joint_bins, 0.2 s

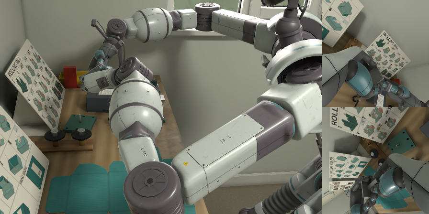R joints 113 50 -93 92 142 -53 76, 743 -56 263, -35 94 2, 43 18 -89, 0, tips 21 50 153, 30 75 157, 7 54 149. L joints 88 45 -66 124 31 -58 153, 734 -23 264, 37 -90 -25, -79 -44 42, 35, tips 23 -29 153, 33 -87 154, 9 -82 152. Torso joints 462. Base. Camera 295 1070 758, 16 -87 -47, -98 -21 5

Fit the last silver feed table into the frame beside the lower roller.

128 128 128 128 128 128 128 0 128 128 128 128 128 128 128 128 128 128 128 128 128 128 128 128 52 128 130 128 128 127 128 128 127 129 128 128 128 128
